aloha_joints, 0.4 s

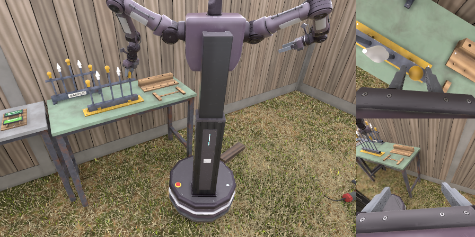R joints 46 136 -82 107 -8 78 -126, 265 -485 1184, 45 74 -49, 86 -52 0, 110. L joints 14 125 -57 127 -34 -15 -16, 283 534 999, 21 31 -93, 83 -56 0, 40. Torso joints 828. Base. Camera -1188 164 1615, 83 1 -56, 1 -100 0
[0.247, 2.175, -1.003, 2.224, -0.587, -0.255, -0.281, 0.36, 0.797, 2.375, -1.434, 1.863, -0.136, 1.353, -2.207, 1.00, 0.828, 0.000, 0.000, 0.000]

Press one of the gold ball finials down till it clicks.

[0.253, 2.186, -1.000, 2.230, -0.592, -0.246, -0.277, 0.37, 0.797, 2.374, -1.434, 1.862, -0.135, 1.354, -2.207, 1.00, 0.828, 0.000, 0.000, 0.000]
